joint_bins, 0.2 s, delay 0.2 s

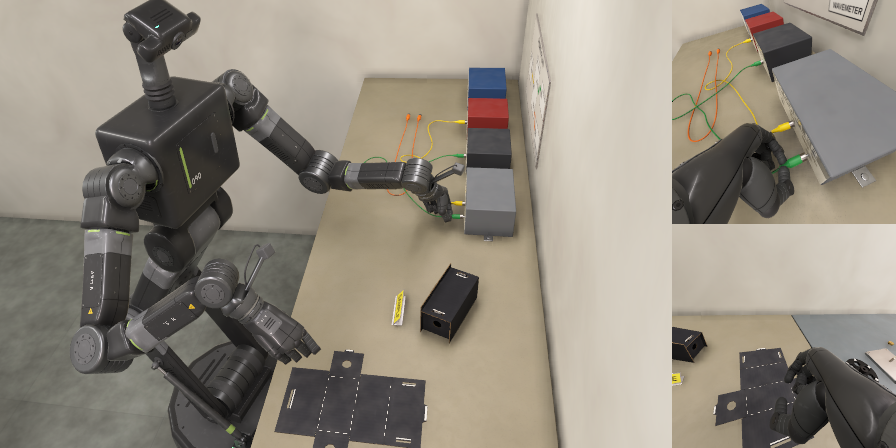R joints 20 46 -6 120 44 -82 55, 469 -289 173, 14 40 -91, 94 -34 0, 12, tips 17 28 106, 18 66 107, 6 44 74, -10 40 66, -22 39 60. L joints 35 14 -10 74 -14 -97 114, 571 365 21, 42 -8 -90, 26 -95 20, 0, tips 18 -38 105, 19 -55 108, 6 -44 71, -10 -41 63, -21 -40 57. Torso joints 373. Base. Camera 924 -956 1112, -37 69 -63, 90 42 -7

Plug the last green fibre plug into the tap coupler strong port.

128 128 128 128 128 128 128 31 128 128 128 128 128 128 128 128 128 128 128 128 128 128 128 132 126 127 121 127 131 129 1 128 124 125 129 131 125 128 128 126 128 128 127 128 128 127 128 128 128 128
